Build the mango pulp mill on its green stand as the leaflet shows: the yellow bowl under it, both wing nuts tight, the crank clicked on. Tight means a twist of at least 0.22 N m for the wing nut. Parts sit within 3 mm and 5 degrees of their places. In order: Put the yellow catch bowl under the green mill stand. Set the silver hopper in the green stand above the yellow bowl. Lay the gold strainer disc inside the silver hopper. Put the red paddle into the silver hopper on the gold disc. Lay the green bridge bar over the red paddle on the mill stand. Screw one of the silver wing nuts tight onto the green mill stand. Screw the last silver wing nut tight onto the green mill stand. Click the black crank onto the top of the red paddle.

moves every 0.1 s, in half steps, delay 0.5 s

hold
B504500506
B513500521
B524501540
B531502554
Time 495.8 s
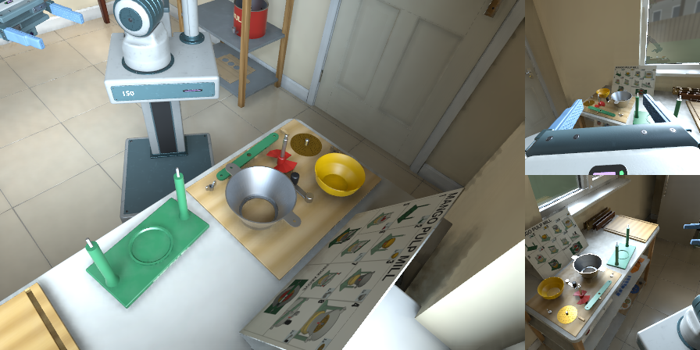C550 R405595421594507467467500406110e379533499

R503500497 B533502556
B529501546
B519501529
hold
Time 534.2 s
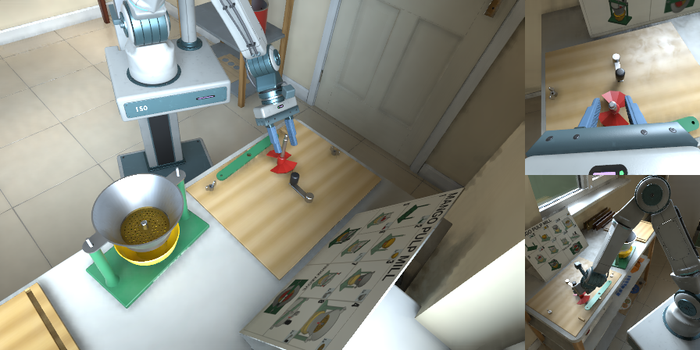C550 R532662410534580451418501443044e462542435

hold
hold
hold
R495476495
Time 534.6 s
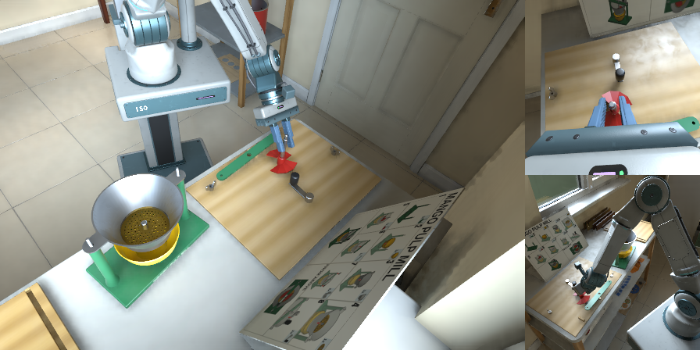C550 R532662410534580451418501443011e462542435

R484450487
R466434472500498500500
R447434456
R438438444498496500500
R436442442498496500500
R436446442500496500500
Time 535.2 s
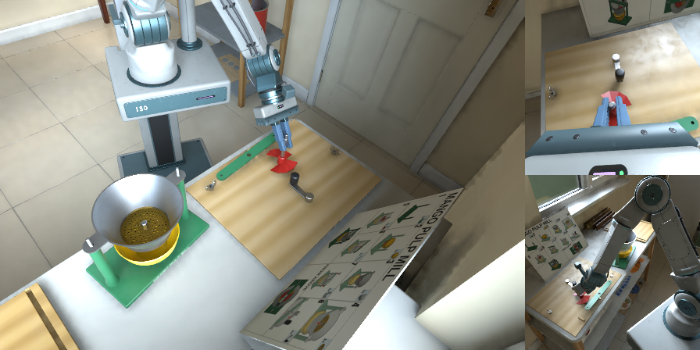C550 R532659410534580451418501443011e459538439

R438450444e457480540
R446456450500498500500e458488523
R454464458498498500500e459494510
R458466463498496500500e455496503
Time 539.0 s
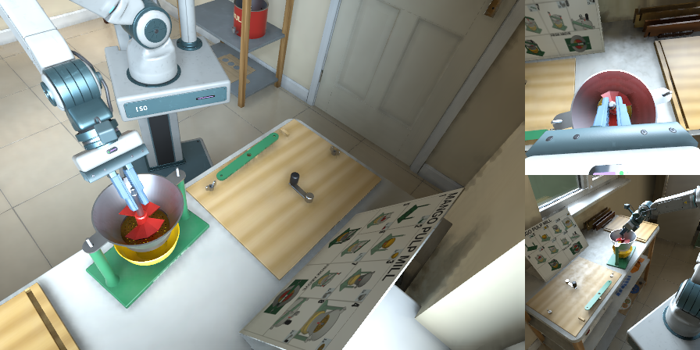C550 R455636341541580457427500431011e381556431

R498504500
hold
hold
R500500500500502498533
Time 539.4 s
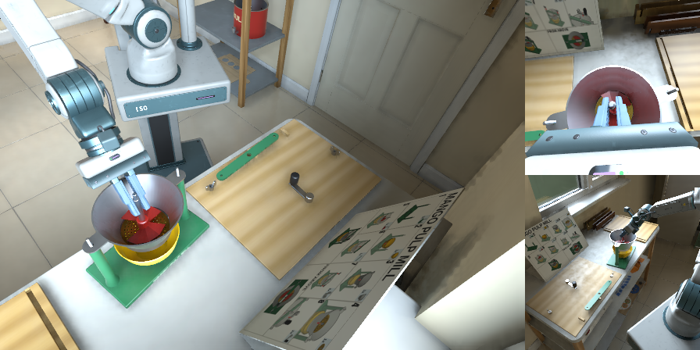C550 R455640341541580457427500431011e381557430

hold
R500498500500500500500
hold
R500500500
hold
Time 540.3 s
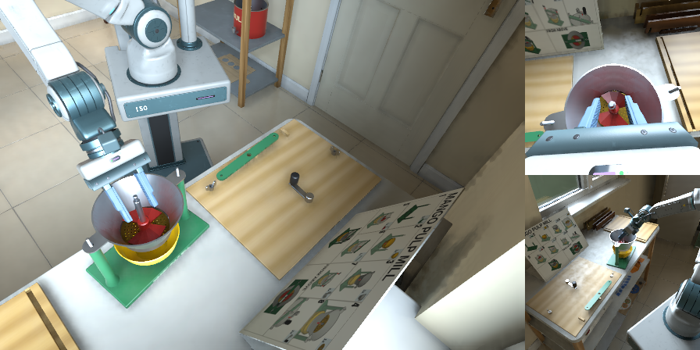C550 R454641341541580456427500432044e381557429

R485434537500492500500
R502432541500484500505
R526434545500474500500
R542438551501466498500
R551458555501464498500
R554482558500466498500
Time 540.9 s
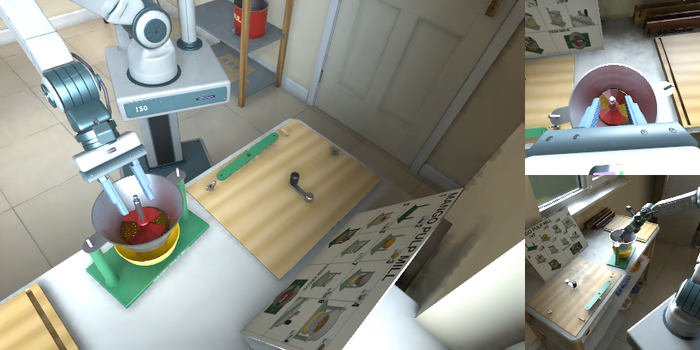C550 R451634345542580457428500431044e376555436

R554498558500464498500e490524484
R552506557500462498500
R552514559501462498505
R557518562501462498504
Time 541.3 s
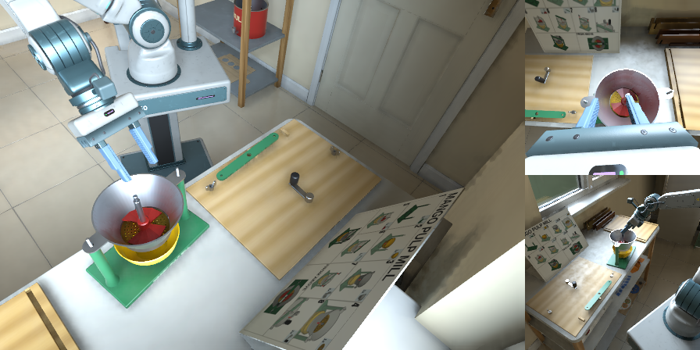C550 R457620355550580466443500418049e370558439

R560524567501460498500
R559530568500460498500
R554534567500462498500
R554536565501462498500
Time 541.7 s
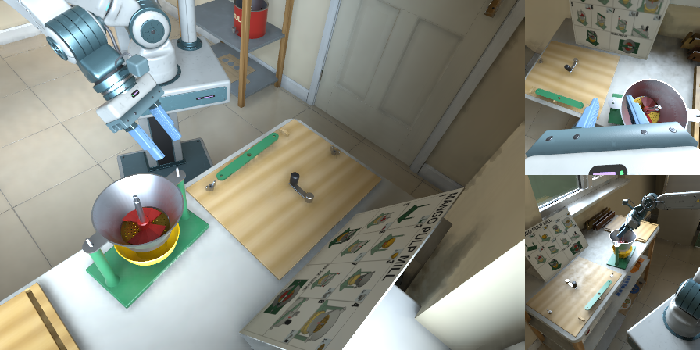C550 R467620366557579478464500407049e369562437

R551542561501462498500
R548548558500462498505
R545554557500462500500
R543562555502462500497
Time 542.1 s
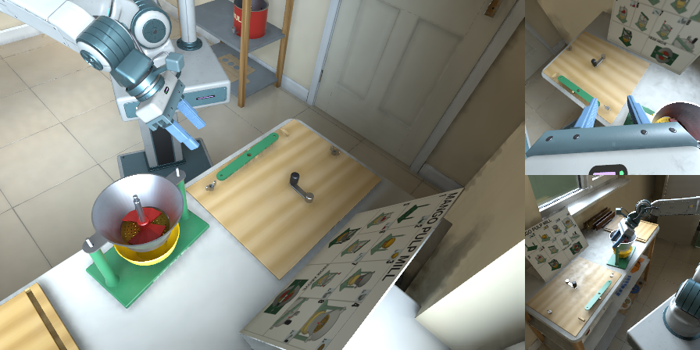C550 R481626382562578498496501400053e370573426

R540570552501462498500
R535574549501462498500
R532576545500462500500e550556452
R531576542500462500500e553554456
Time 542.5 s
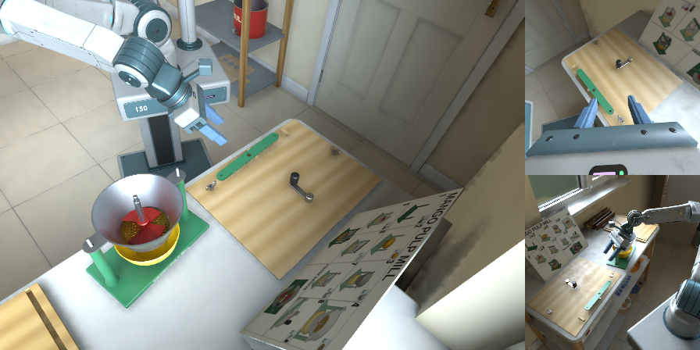C550 R492635395561577516525500403058e375582414

R528566536500466498500
R522554529500472498500
R511532518500484500500
hold
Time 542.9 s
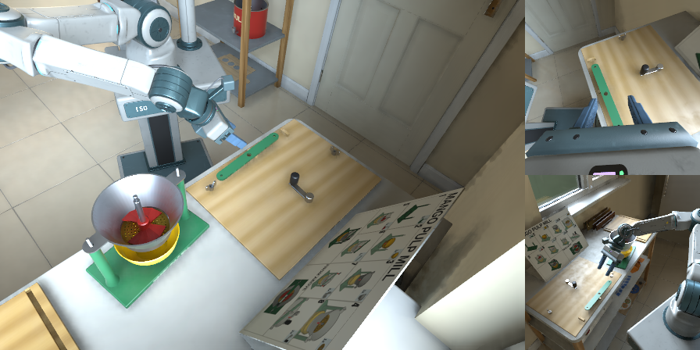C550 R500649405556576532548501412055e382593406

hold
hold
hold
hold
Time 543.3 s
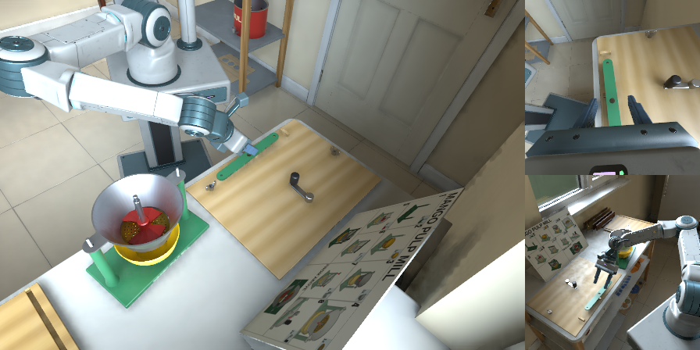C550 R506664414546576546570501429055e393605397

hold
R500518500
R500536502
R500542502
R500538500
R500534500
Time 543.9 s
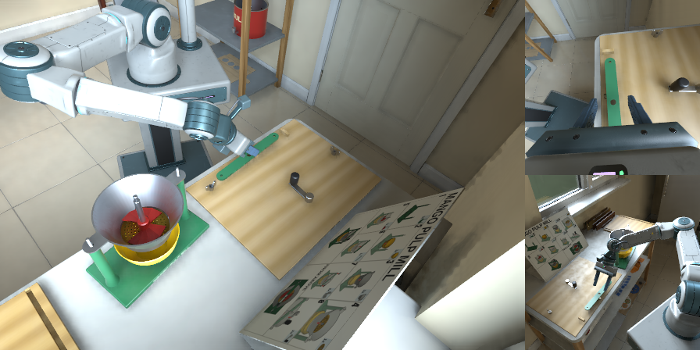C550 R506665414546576546570501429055e393605397

R500530500
R498518500
hold
R500500500
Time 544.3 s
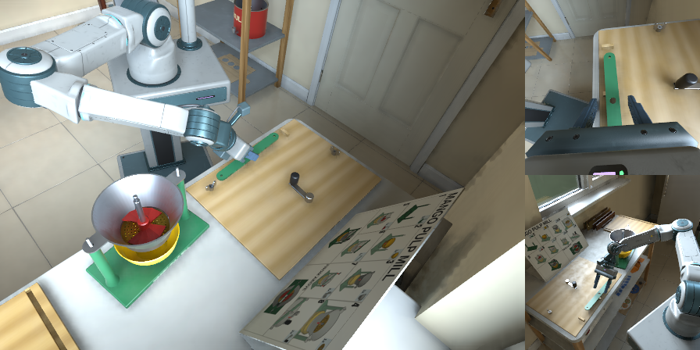C550 R506671414546576546571501429055e394608396

hold
R500500500500500500460
R500500500500500500460
R500500500500500500460
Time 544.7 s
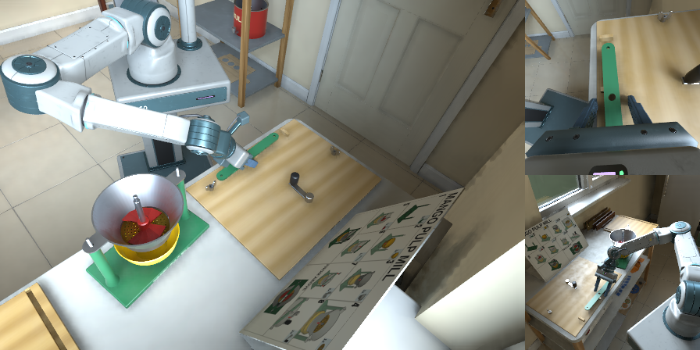C550 R506677414546576546570501429055e394611396

hold
hold
hold
R494472491
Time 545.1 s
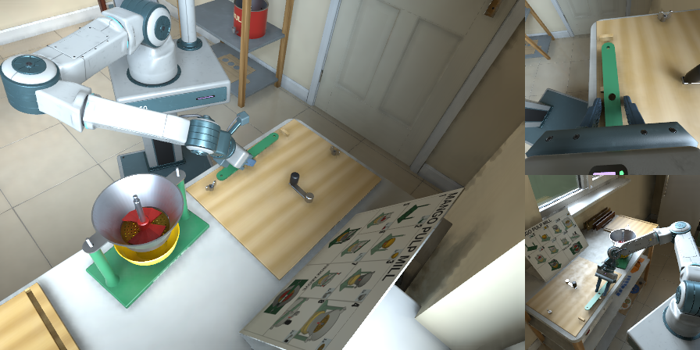C550 R506677414546576546570501429027e394611396

R483444482
R463426474500498500500
R446420473500496502500
R433418472499496502500
R430420470499496502500
R430424466499496502500
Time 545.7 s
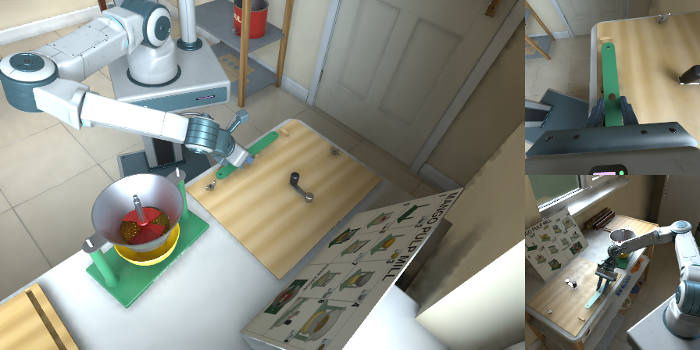C550 R504671412546576546570501429027e392608397

R430426462499494502500
R436428450
R441432439499496502500
R449438428499494502500
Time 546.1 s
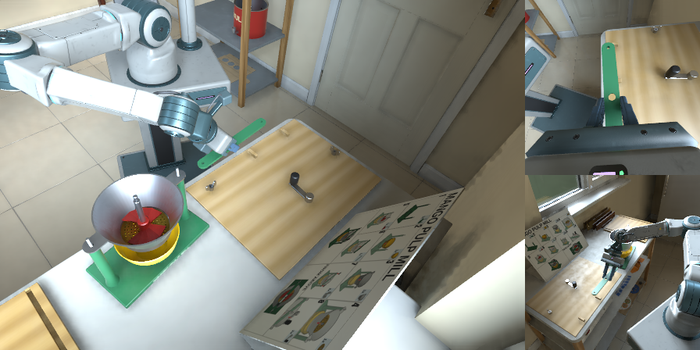C550 R493656407544577546572501430027e384602402

R455442421499494502500
R461448413499496502500
R464454408497496503500
R461464405497496503500
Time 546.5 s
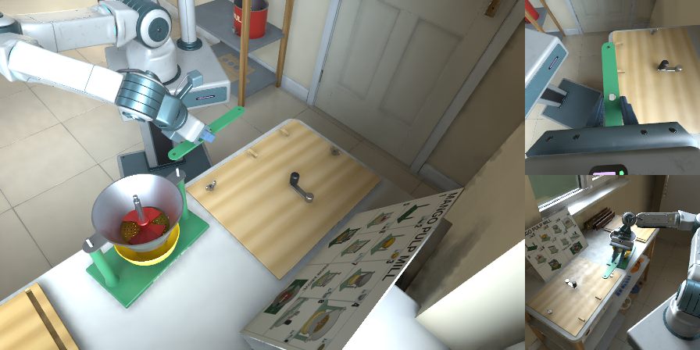C550 R477638395541578546574501433027e375594409

R455474404499496502500
R447486404499496502500
R441498408497496503500
R441510416497496503500
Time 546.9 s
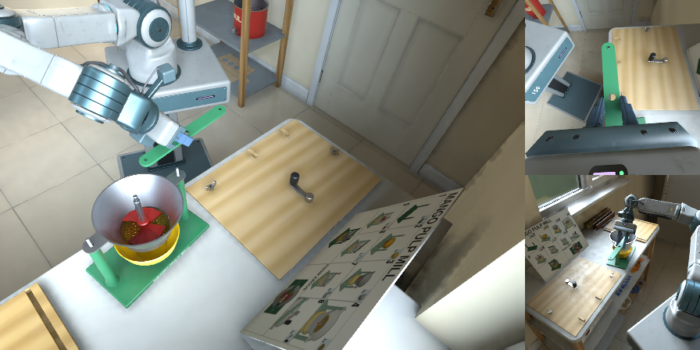C550 R468626377538580547577501436027e380591407

R446518427497496503500
R462526448
R478530469
R490522486
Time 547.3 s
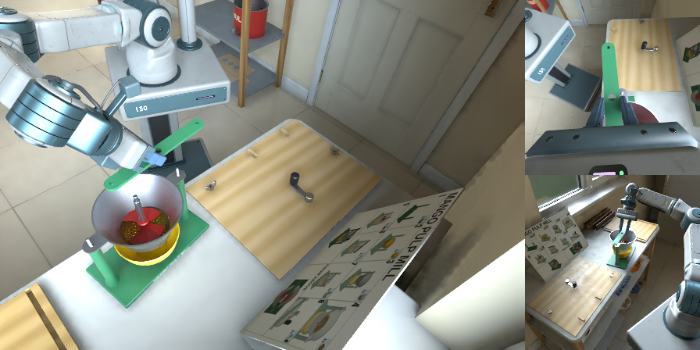C550 R456623357536581547579501438027e389591402

hold
hold
hold
hold
